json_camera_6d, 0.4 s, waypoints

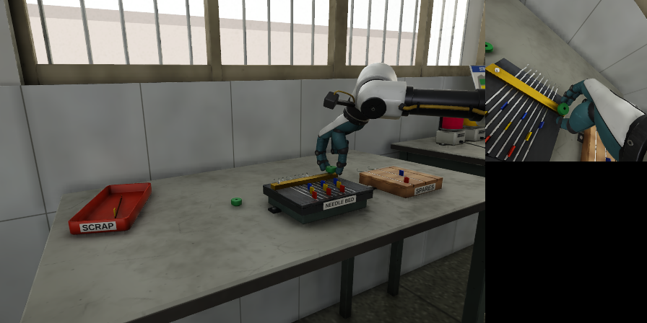R 222 14 741, 4 97 24, -43 -20 88, 32, tips 15 23 125, 23 70 126, 7 70 125, -10 40 66, -21 39 59. Base. Camera 267, -4 -97 -23
{"arm": {"position": [0.222, 0.014, 0.741], "rotation": [-0.901, 0.139, -0.410, -0.431, -0.195, 0.881], "gripper": 0.032, "thumb": [0.015, 0.023, 0.125], "index": [0.023, 0.070, 0.126], "middle": [0.007, 0.070, 0.125], "ring": [-0.010, 0.040, 0.066], "little": [-0.021, 0.039, 0.059]}, "base": [0.000, 0.000, 0.000]}

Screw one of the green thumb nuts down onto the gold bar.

{"arm": {"position": [0.222, 0.013, 0.740], "rotation": [-0.361, 0.229, -0.904, -0.932, -0.047, 0.360], "gripper": 0.031, "thumb": [0.015, 0.023, 0.125], "index": [0.023, 0.070, 0.126], "middle": [0.007, 0.070, 0.125], "ring": [-0.010, 0.040, 0.066], "little": [-0.021, 0.039, 0.059]}, "base": [0.000, 0.000, 0.000]}
